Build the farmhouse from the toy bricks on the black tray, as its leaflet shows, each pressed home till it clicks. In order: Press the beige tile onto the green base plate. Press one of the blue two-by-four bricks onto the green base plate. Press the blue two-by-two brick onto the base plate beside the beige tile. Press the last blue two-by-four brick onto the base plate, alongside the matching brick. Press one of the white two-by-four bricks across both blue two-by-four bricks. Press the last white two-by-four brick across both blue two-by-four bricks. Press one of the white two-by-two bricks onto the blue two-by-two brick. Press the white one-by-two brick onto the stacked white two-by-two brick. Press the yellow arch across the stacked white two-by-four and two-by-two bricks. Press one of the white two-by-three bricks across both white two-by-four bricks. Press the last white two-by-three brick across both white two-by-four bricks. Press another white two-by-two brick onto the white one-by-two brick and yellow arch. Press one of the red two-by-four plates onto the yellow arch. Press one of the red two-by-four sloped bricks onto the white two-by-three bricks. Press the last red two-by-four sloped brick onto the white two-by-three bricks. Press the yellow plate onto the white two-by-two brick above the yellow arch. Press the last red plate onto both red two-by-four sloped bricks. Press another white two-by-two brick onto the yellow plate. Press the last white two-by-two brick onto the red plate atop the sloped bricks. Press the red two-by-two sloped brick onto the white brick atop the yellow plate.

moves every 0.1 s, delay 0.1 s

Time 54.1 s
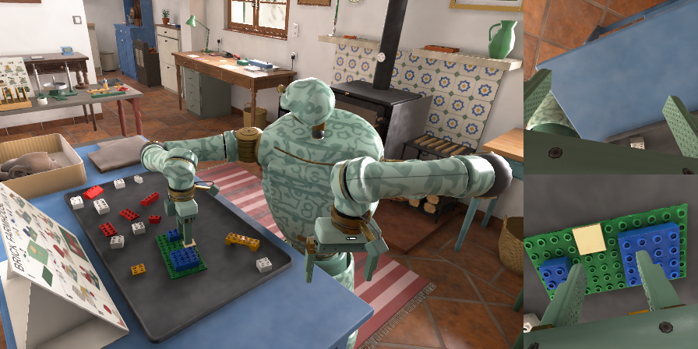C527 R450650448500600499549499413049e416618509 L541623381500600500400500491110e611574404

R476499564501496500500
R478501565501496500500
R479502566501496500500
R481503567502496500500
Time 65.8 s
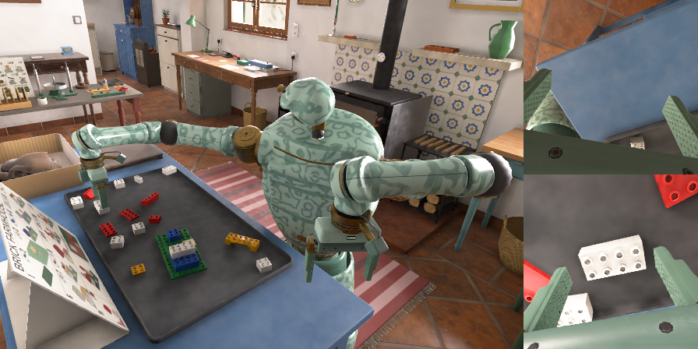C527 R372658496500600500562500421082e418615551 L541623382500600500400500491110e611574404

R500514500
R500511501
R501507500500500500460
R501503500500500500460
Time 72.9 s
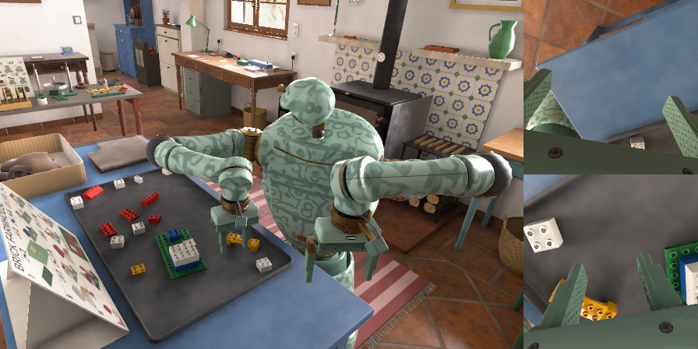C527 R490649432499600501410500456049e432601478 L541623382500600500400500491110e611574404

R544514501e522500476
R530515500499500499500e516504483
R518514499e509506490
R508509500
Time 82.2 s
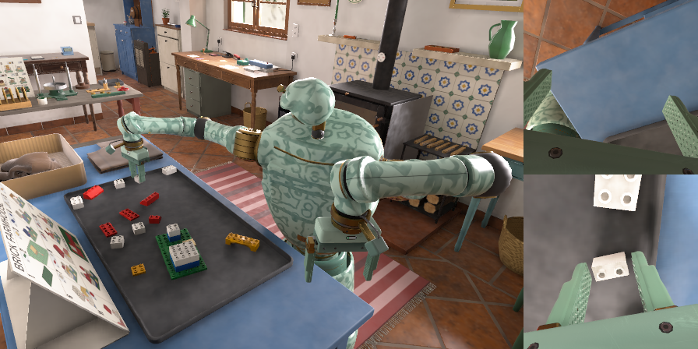C527 R386661545500600500421500562041e444623586 L541623382500600500400500491110e611574404

R500502501
hold
hold
R501497500
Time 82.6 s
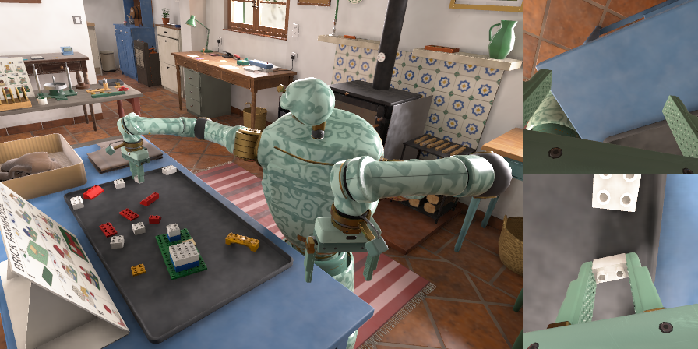C527 R386662545500600500422500562030e444623586 L541623382500600500400500491110e611574404

R501493499500499500500
R504489493500497500500e498496499
R509486485500494500500
R517486472500487500500
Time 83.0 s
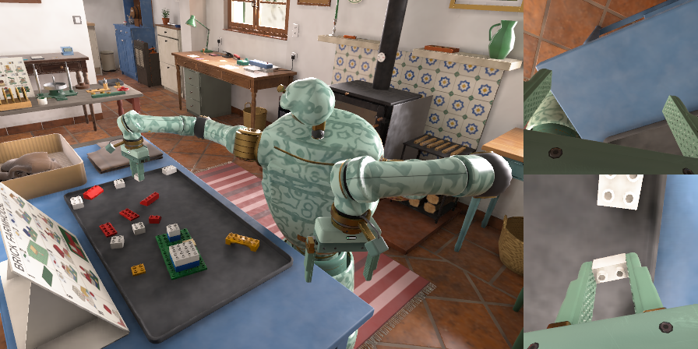C527 R387659543500600500421500561030e443622586 L541623382500600500400500491110e611574404

R524487458500482500500
R529488448500480500500e485490489
R532490444500479500500e479492482
R533491442499479499500e476490478
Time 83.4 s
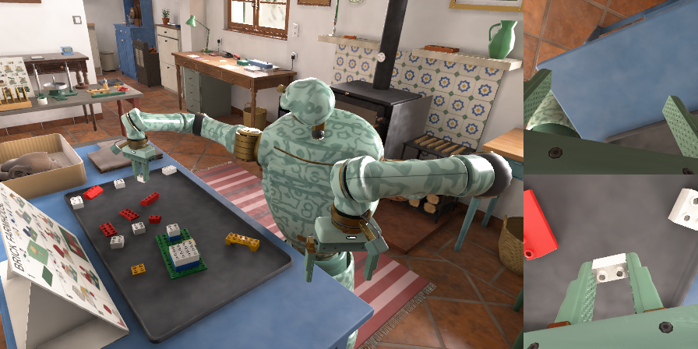C527 R397653527499600501409499541030e440618583 L541623382500600500400500491110e611574404

R534492442499479499500e472491471
R534493442499479499500
R533494442499479499500
R534496441499479499500
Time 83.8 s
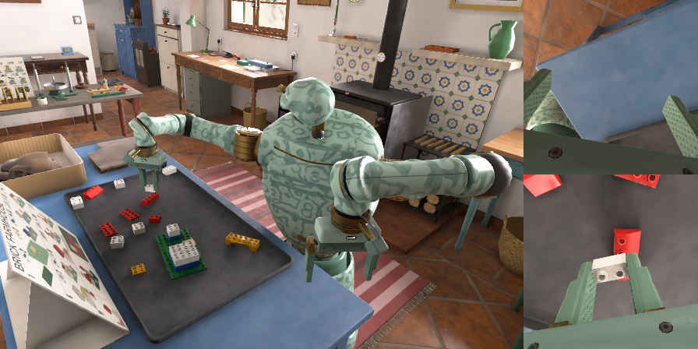C527 R412648504499600500401499511030e429615572 L541623382500600500400500491110e611574404

R534497441500479500500
R534498441499479500500
R533498443499480499500
R529500450499481499500
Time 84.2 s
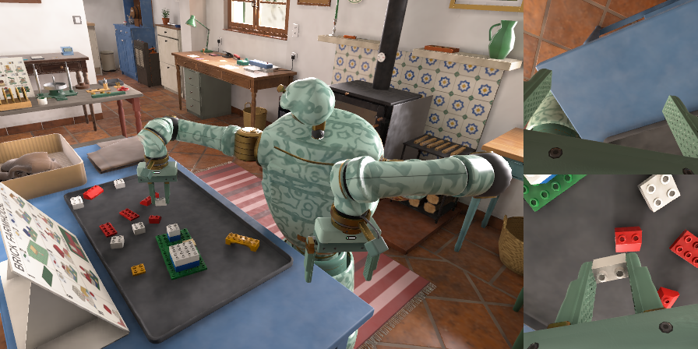C527 R428647480499600501402499480030e418611549 L541623381500600500400500491110e611574404

R524502459499483500500e492493454
R516504472499488500500
R510504483499493500500
R505504492499497500500
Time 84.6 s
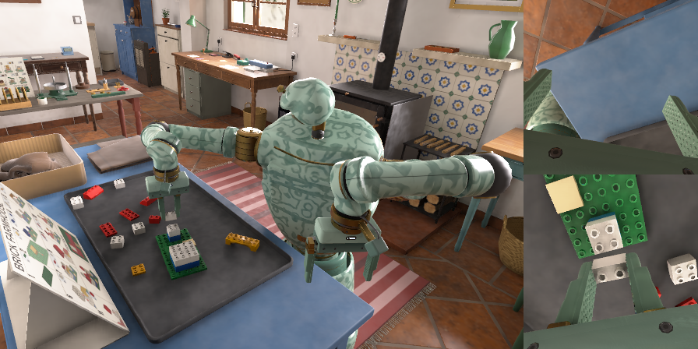C527 R439647463500600501410500457030e414609529 L541624381500600500400500491110e611574404

hold
R500501500
hold
hold
hold
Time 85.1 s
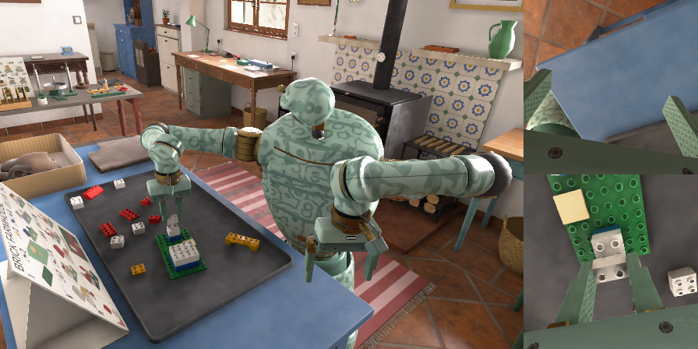C527 R440648460500600500411500454030e414609527 L541623381500600500400500491110e611574404

R500502501
R500504501
R500505501501499500500
R500505501
R500505500500500500500
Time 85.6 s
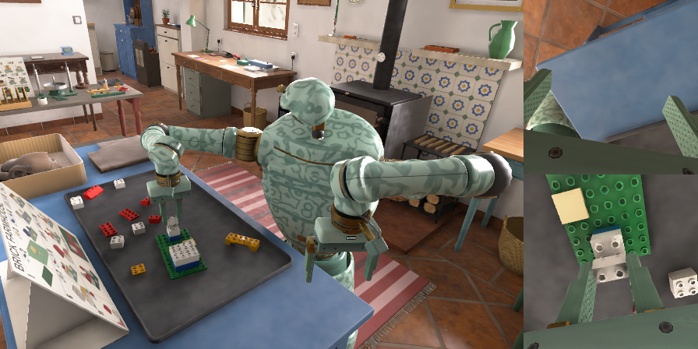C527 R440649461500600501411500454030e414610527 L541623381500600500400500491110e611574404

R500505500
R500507501
R500509501
R500509501
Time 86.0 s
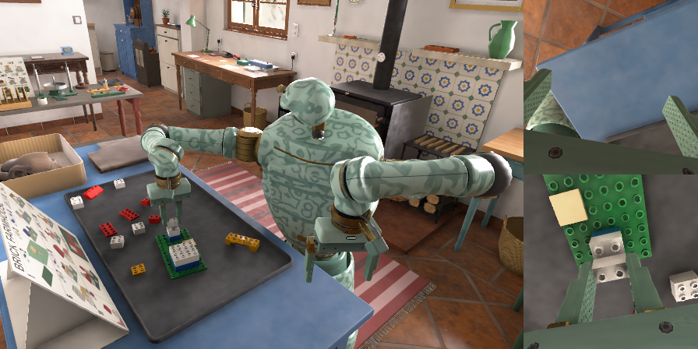C527 R440651461500600500411500454030e414611527 L541623381500600500400500491110e611574404

R500509501
hold
hold
R500506501
R500502501
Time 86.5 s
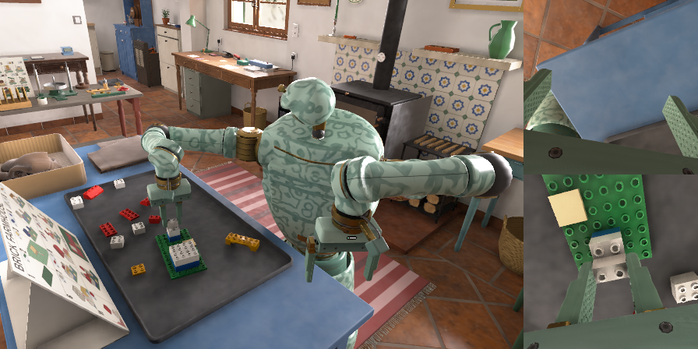C527 R440651461500600500411500454030e414611527 L542623382500600500400500491110e611574404

hold
hold
hold
hold
R500502501500500500510
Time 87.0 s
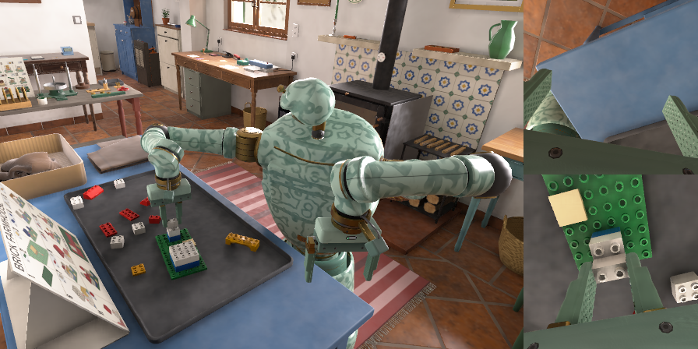C527 R440651461500600500411500454030e414611527 L541623381500600500400500491110e611574404

R500502501500500500508
hold
hold
R501499500
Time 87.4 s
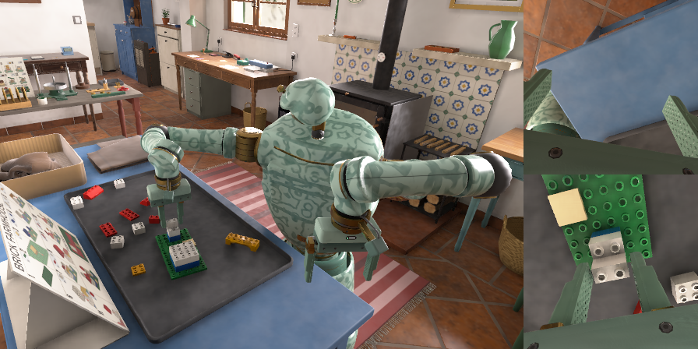C527 R440651461500600500411500454038e414611527 L541623382500600500400500491110e611574404

R501491500
R501483500
R507482500500497500500
R516486499500493500511
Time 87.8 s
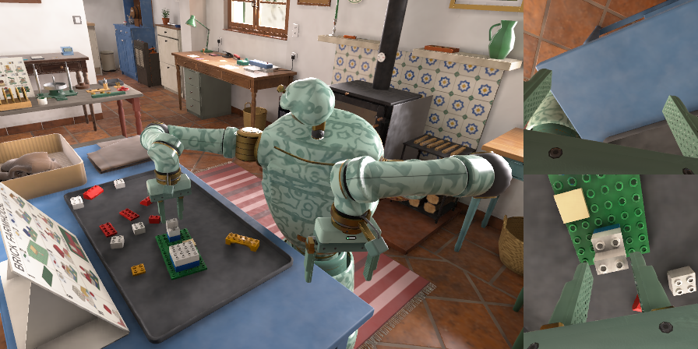C527 R440646461500600500411500454038e414609527 L541623382500600500400500491110e611574404

R531493496500486500500
R545499495500480500500
R555505493500477500500
R559510493500477499500
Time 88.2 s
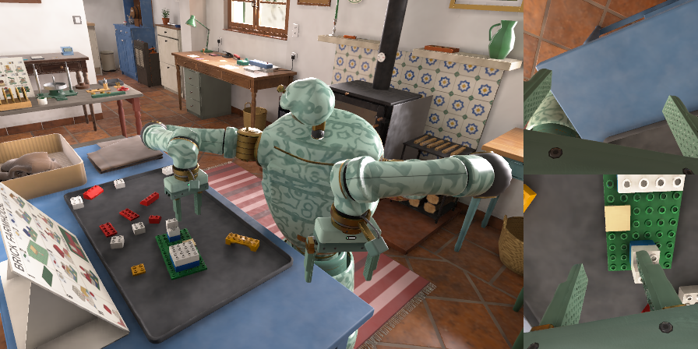C527 R455643459499600500424500434049e415606520 L541623382500600500400500491110e611574404

R561515493500477499500
R560517493500477499500
R553519494500479499500
R543519495500482499500e516513458
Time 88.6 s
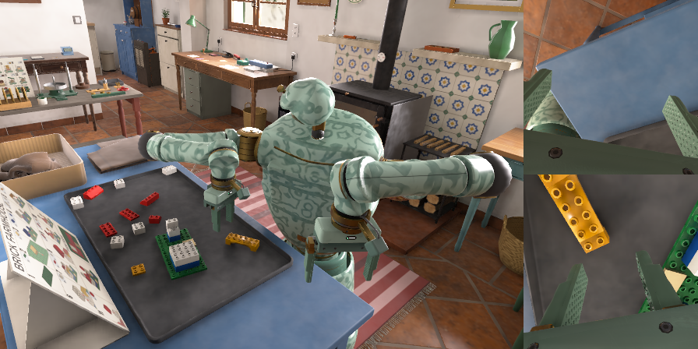C527 R480649457500600500451500413049e419607499 L541623381500600500400500491110e611574404

R530519496499487499500
R518516498499492499500
R508510500500496500500
R503504500
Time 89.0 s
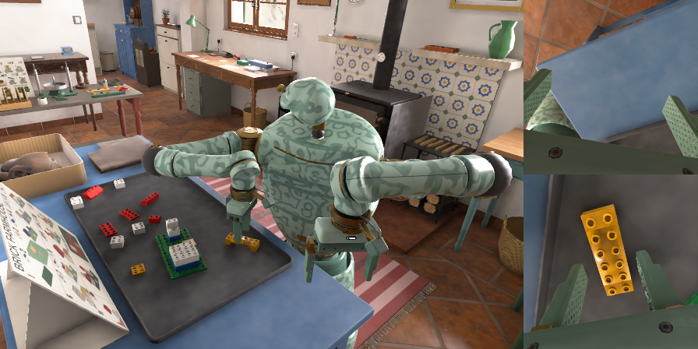C527 R491656457500600500466500406049e425613486 L541623381500600500400500491110e611574404

hold
hold
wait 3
R499501501
hold
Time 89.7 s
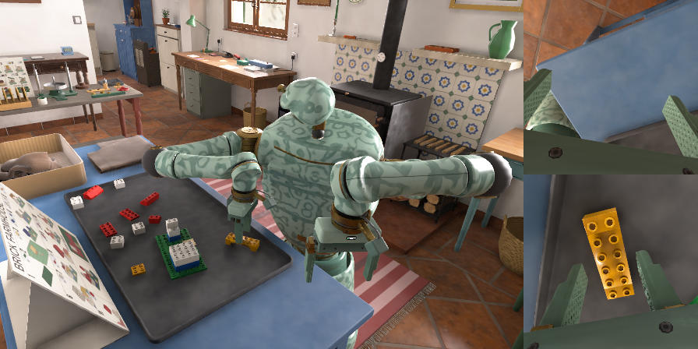C527 R492656457500600500467500406049e426613485 L541623381500600500400500491110e611574404

hold
hold
R500505500
R500510500
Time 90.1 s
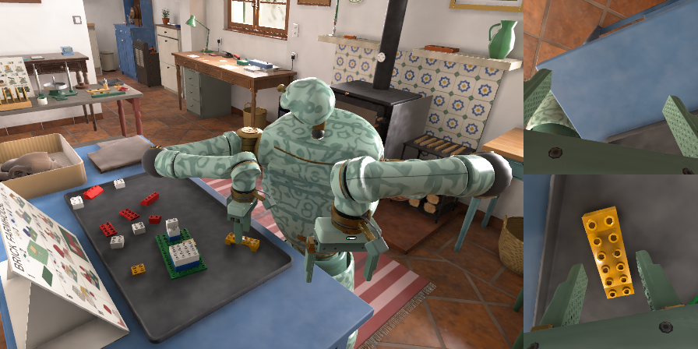C527 R491656457500600500467500406049e426613485 L541623381500600500400500491110e611574404

R500513500
R500513501
R500510501
R501507500500499500460
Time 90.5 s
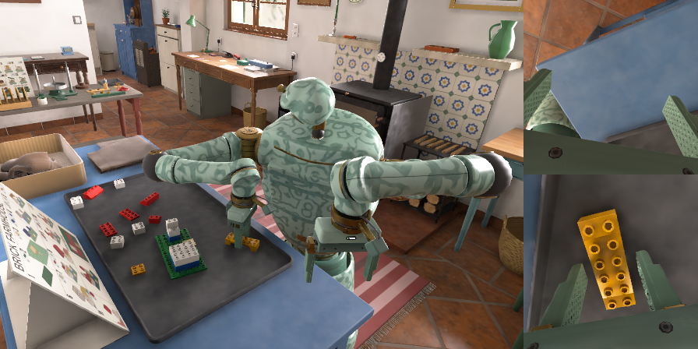C527 R491661457500600500467500406049e426617486 L541623381500600500400500491110e611574404

R500504500499499500460
R500502500499500500460
hold
hold
R501499501
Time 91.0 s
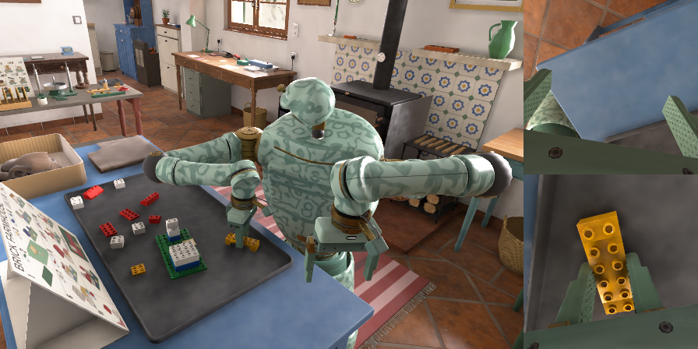C527 R491662456500600500467500405030e426618486 L541623382500600500400500491110e611574404

R500496501500501499500
R494489500500503499500
R486483498500507500500
R474478496500514500500
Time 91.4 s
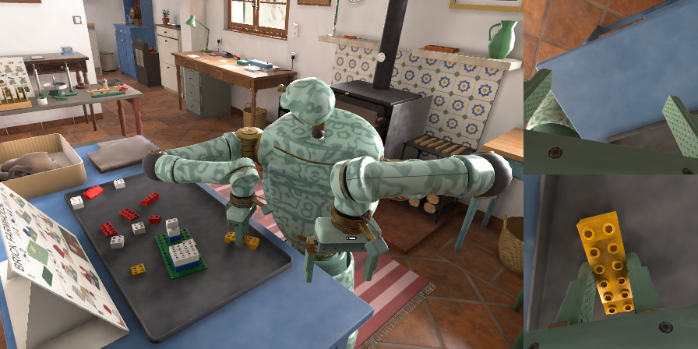C527 R490660456501600500465500406030e425616487 L541624381500600500400500491110e611574404

R462474495500520500500
R453473494500522500500
R449474494500523501500e491483532
R447478493501523501500
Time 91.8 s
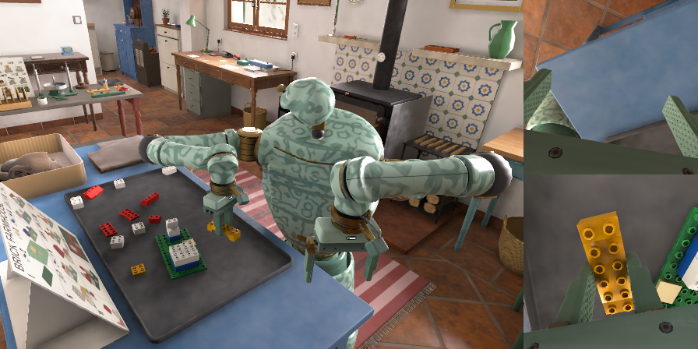C527 R472647453501600499439500421030e418607502 L541623382500600500400500491110e611574404

R448484493501523501500
R454492494500521501500
R463499495499518501500
R475506496500513501500
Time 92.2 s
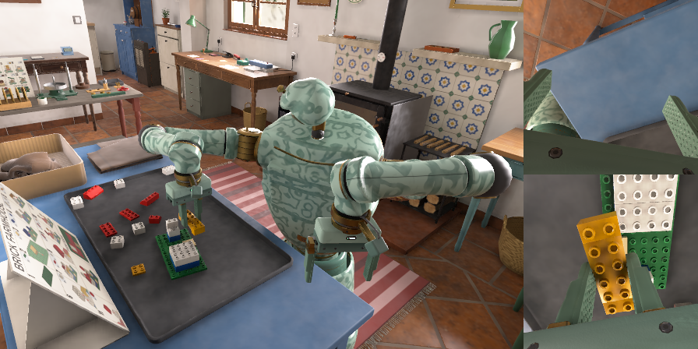C527 R454641449501600500419501442030e417604509 L541623382500600500400500491110e611574404

R485509498500508501500
R493507500500504501500
hold
R500501500500500500500
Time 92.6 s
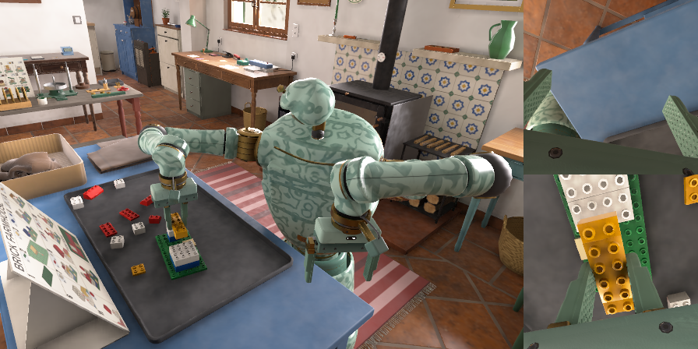C527 R446643448500600500411500454030e416606512 L541624381500600500400500491110e611574404

hold
hold
R500503501
R500506501
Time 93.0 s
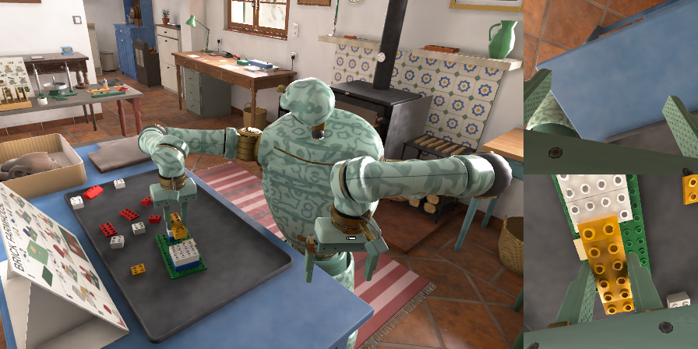C527 R446643448500600500411500454030e416606512 L541623381500600500400500491110e611574404

R500508501501500500500
R500509501
R500510501
R500510502
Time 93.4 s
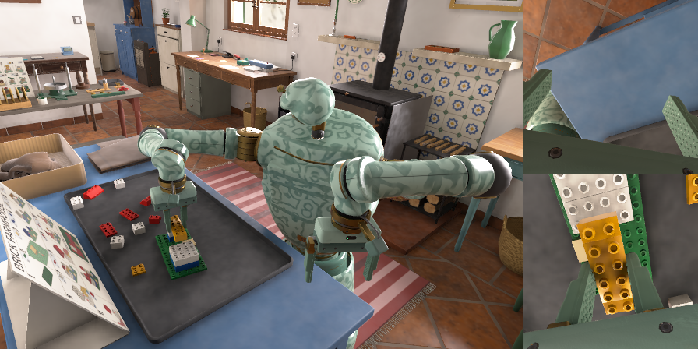C527 R446646448500600501411500454030e416607512 L541623381500600500400500491110e611574404

R500508501
R500506501
R500504501
R500504501
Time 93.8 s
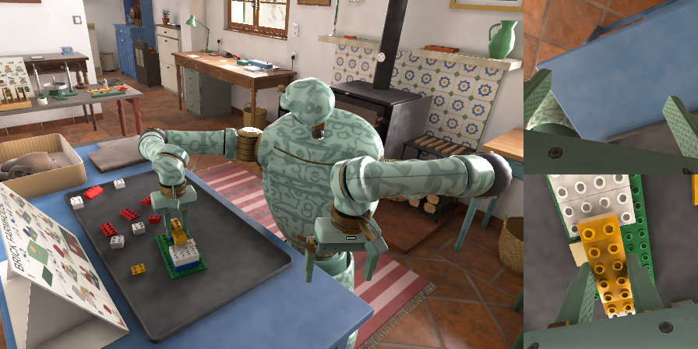C527 R446649448500600501411501454030e416609512 L541623381500600500400500491110e611574404

R500507500
R501510500
R500511501
R500512501
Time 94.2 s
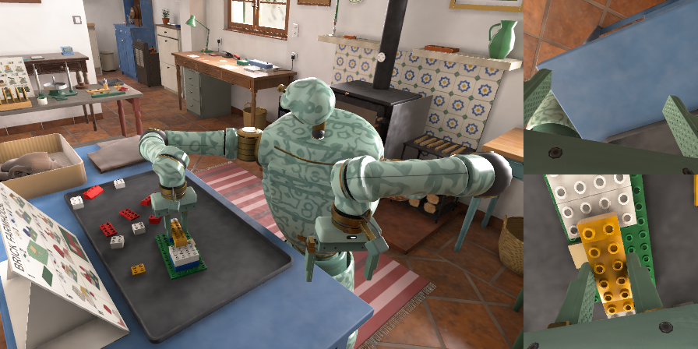C527 R446651448500600501411500454030e416610513 L542623382500600500400500491110e611574404

hold
hold
R500507500
R500503501
